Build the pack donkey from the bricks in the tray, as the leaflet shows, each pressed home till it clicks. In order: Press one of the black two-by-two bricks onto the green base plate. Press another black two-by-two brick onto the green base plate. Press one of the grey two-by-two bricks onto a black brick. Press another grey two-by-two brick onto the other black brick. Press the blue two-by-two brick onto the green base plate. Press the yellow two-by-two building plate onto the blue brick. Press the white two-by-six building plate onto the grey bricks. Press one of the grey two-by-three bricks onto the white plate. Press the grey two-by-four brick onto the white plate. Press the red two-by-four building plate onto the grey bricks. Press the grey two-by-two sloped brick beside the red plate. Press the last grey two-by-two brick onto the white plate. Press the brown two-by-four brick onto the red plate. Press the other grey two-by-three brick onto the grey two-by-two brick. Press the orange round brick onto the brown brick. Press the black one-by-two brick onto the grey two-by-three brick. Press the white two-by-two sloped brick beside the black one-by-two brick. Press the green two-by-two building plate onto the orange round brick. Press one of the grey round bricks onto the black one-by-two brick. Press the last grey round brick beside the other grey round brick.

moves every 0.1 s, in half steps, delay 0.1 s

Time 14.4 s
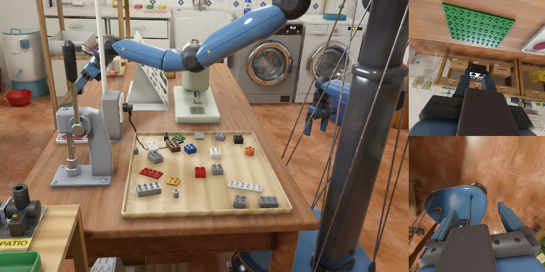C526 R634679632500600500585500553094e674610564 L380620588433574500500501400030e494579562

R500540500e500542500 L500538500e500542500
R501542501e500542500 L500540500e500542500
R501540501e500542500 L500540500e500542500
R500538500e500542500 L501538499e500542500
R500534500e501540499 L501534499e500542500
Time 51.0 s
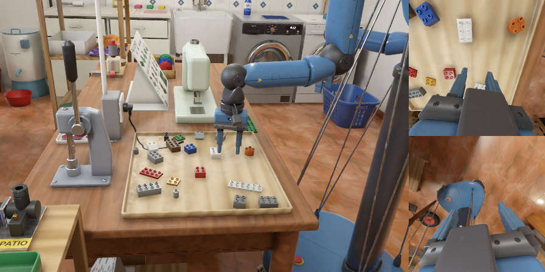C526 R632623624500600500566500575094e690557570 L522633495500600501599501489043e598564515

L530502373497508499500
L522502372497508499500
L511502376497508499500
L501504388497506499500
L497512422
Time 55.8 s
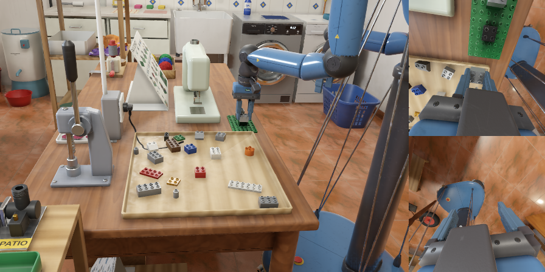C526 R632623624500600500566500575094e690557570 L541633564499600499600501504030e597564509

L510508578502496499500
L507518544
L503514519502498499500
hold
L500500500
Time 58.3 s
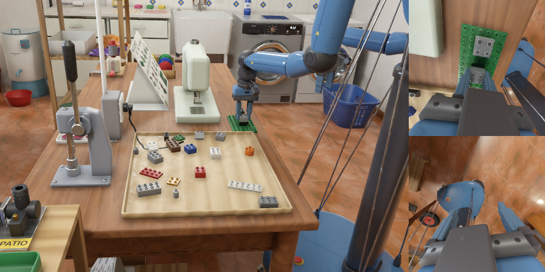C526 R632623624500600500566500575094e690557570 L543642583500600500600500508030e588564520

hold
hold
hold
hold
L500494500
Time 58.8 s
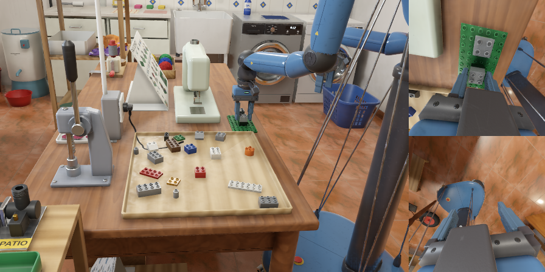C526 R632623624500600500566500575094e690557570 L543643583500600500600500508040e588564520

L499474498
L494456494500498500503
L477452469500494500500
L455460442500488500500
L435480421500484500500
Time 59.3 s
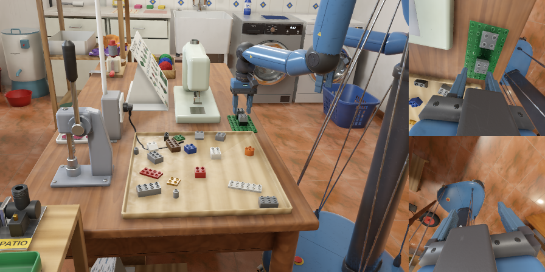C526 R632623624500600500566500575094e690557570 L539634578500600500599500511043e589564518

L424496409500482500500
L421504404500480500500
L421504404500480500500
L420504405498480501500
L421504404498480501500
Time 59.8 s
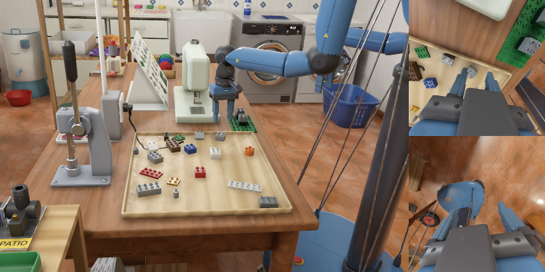C526 R632623624500600500566500575094e690557569 L518633554501600501596499529043e589564515

L420502405498482501500
L421502404498482501500
L425502411498482501500
L435504421498484501500
L455512445498488501500
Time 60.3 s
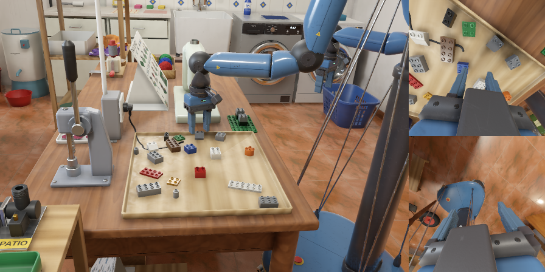C526 R632623624500600500566500575094e690557569 L497634529501600501589499545043e577563516

L475520470
L489514488498498501500
hold
L500500500
hold
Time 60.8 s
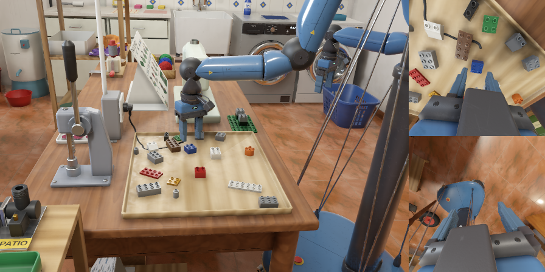C526 R632623624500600500566500575094e690557570 L492637523501600501587499549043e570562515

L500504500
L501524502
L499544503499500503500
L498548501
L500540500
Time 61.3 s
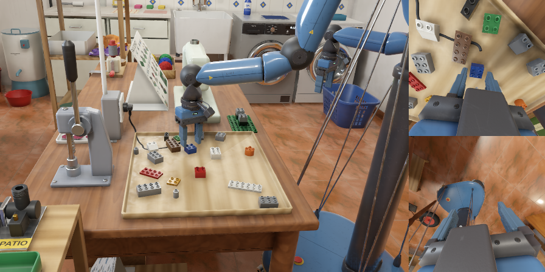C526 R632623624500600500566500575094e690557570 L492643523500600500587500549043e569561515

L502522499
L500506500
L500500500
L500500500500500500476
hold
hold
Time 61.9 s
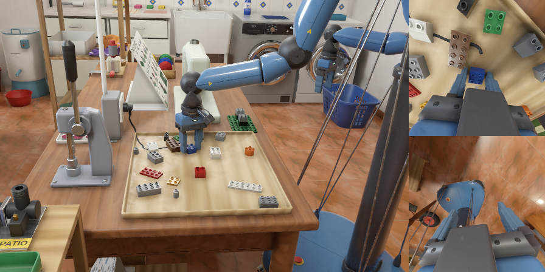C526 R632623624500600500566500575094e690557570 L492648523500600500587500549043e567561516

hold
hold
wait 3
L500474500
L506448506
L532446530500508500500
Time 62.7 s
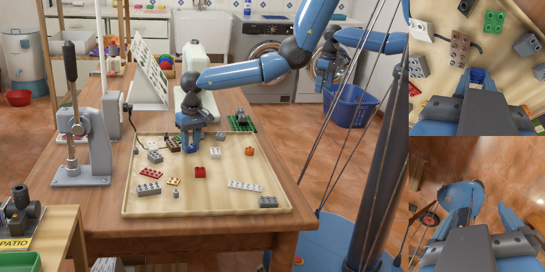C526 R632623624500600500566500575094e690557570 L492645523499600500587500549030e568561516

L565458558499516498500
L584474577499520498500
L592486587500522500500
L596492591502524499500
L598494590502524499500
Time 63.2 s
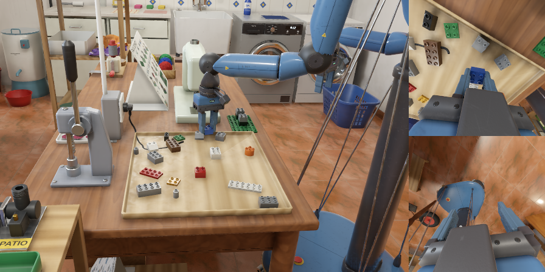C526 R632623624500600500566500575094e690557570 L506636536499600499592501538030e585564516

L598494590502522499500
L596494591501522497500
L591494585501522497500
L583496576502520499500
L559508555502514499500
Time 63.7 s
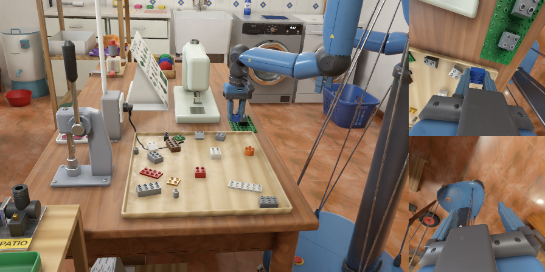C526 R632623624500600500566500575094e690557570 L535633563499600499599501516030e595564511

L533518532501508497500
L515514515501504497500
L505506504
hold
hold
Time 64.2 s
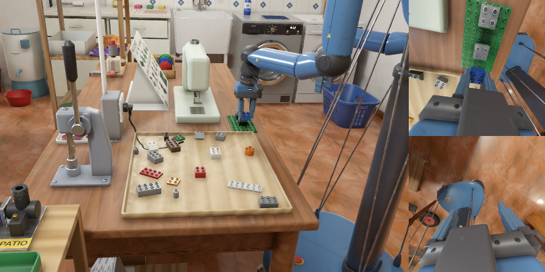C526 R632623624500600500566500575094e690557570 L544636571500600500600500508030e595564511

L502516499
L502532499
L500538500
L500534500
L500526500
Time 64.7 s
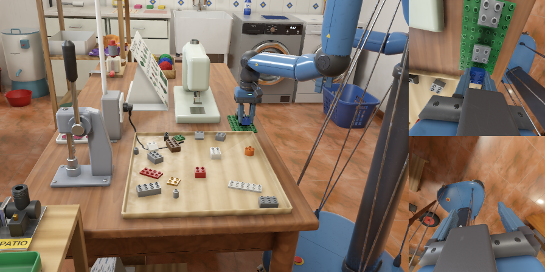C526 R632623624500600500566500575094e690557570 L544642571500600500600500508030e594564511

L502518499
L502512499
L500510500
hold
hold
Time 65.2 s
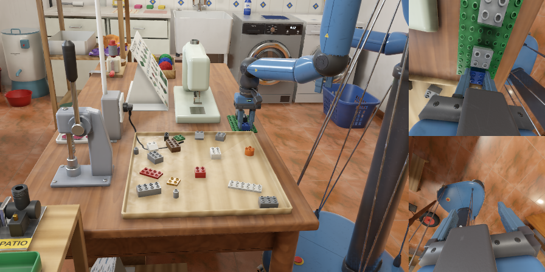C526 R632623624500600500566500575094e690557570 L544646571500600500600500508030e593564512

hold
L500500500500500500500
L498498501
L498500501
L500504500
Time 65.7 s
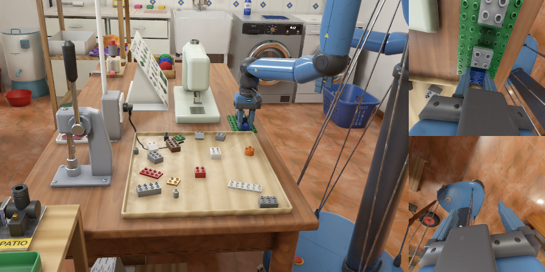C526 R632623624500600500566500575094e690557570 L544646571500600500600500508030e593564512

L500508500
L500512500
L499514498
L499514498
hold
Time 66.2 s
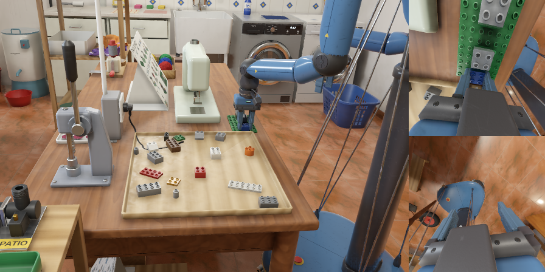C526 R632623624500600500566500575094e690557570 L544647571500600500600500508030e593564513

hold
L500506500
L500502500500500500510
L500500500
hold
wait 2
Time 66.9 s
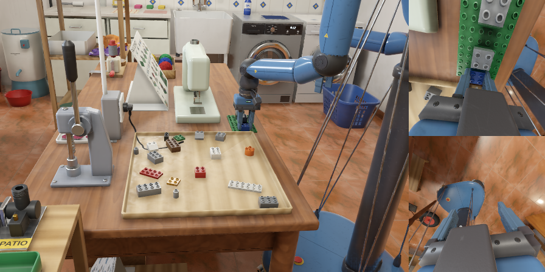C526 R632623624500600500566500575094e690557570 L543647571500600500600500508030e593564513

hold
hold
hold
L500496500
L500474500
L499450498500500500503
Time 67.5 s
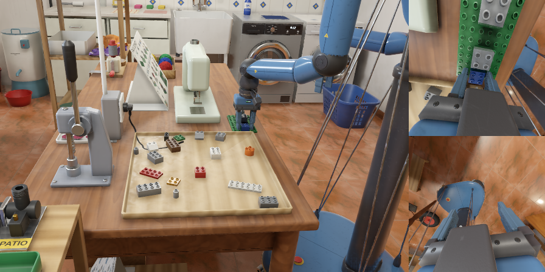C526 R632623624500600500566500575094e690557570 L543647571500600500600500508040e593564513

L494422489
L486408474500502500500
L464434442500506500500
L445472409499510498500
L433494395499512498500
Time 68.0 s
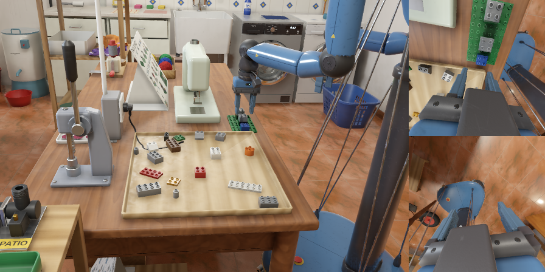C526 R632623624500600500566500575094e690557570 L539629564500600501600500506043e597564509

L431504392498512501500
L433508391498512501500
L433510391498514501500
L430508390498514501500
L430508390496512502500
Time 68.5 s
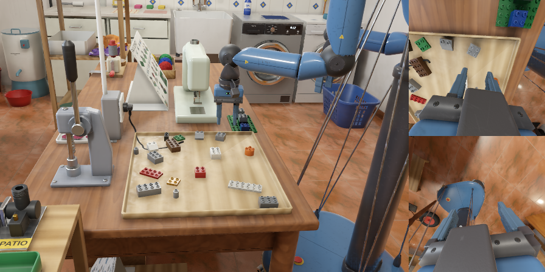C526 R632623624500600500566500575094e690557570 L521629536501600502600500494043e597564512

L430508390496512502500
L432508389498512501500
L431508387498512501500
L430508390498512501500
L430508390498512501500
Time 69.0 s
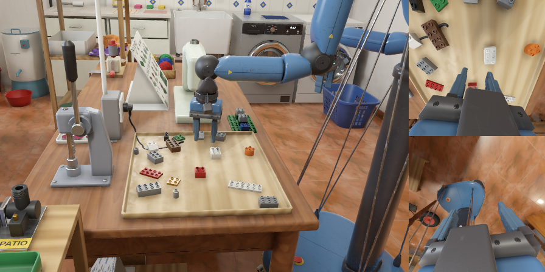C526 R632623624500600500566500575094e690557569 L502631506500600501598500483043e581564512

L433506391498512501500
L435506396498512501500
L442506409498510501500
L461514435498506501500
L478522464498504501500
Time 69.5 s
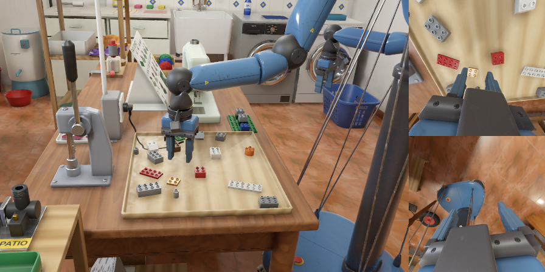C526 R632623624500600500566500575094e690557569 L484633479500600501596500472043e558557502

L492516486
hold
hold
L500516500
L499532498
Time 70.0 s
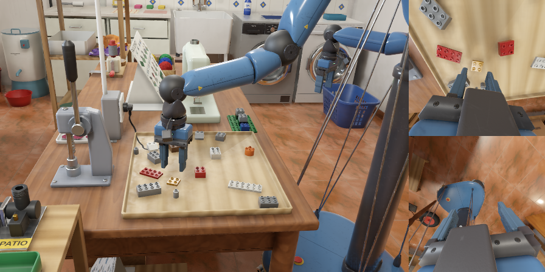C526 R632623624500600500566500575094e690557570 L481637474500600501596500470043e554555500

L499540498497500499500
L502542499
L500536500
L500528500
L500514500
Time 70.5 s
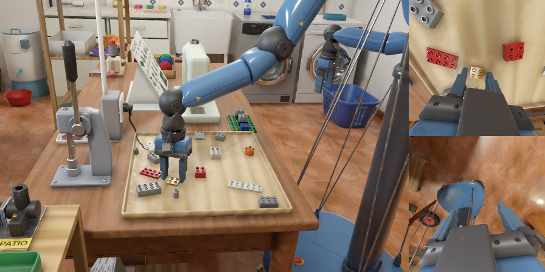C526 R632623624500600500566500575094e690557570 L482646474501600499595499470043e549552498

hold
hold
L500500500500500500476
hold
hold
